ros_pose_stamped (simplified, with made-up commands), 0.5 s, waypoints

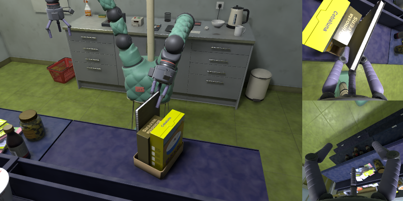R 375 -436 322, 0 0 -100, 0 100 0, 102. L 797 165 222, 58 -23 -78, 43 -73 54, 21. Camera 1507 288 743, -80 -15 -57, -18 98 -1
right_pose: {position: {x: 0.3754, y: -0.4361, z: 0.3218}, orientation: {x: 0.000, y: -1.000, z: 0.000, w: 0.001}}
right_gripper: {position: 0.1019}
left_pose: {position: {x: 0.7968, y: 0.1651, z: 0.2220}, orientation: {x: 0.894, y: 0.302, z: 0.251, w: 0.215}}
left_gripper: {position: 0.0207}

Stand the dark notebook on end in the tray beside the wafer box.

right_pose: {position: {x: 0.3752, y: -0.4365, z: 0.3217}, orientation: {x: 0.000, y: -1.000, z: 0.000, w: 0.001}}
right_gripper: {position: 0.1020}
left_pose: {position: {x: 0.7969, y: 0.1654, z: 0.2080}, orientation: {x: 0.894, y: 0.304, z: 0.248, w: 0.217}}
left_gripper: {position: 0.0000}
